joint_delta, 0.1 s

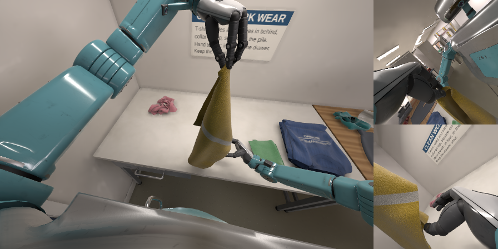R joints 51 41 -107 73 48 49 101, 423 -99 1008, -14 99 -2, 99 14 0, 46, tips 15 17 124, 21 77 126, 4 77 125. L joints 91 3 -46 53 124 -103 -59, 413 -32 1403, -26 -33 -91, 56 71 -42, 0, tips 21 -35 125, 22 -50 126, 5 -45 124. Torso joints 480. Base. Head 10 50. Camera 100 14 1533, 63 11 -77, 18 -98 0

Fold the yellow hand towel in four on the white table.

R494494503515525490473500t500500500i500500500m500500500 L500500500499500499499500t500462481i496527486m500511494
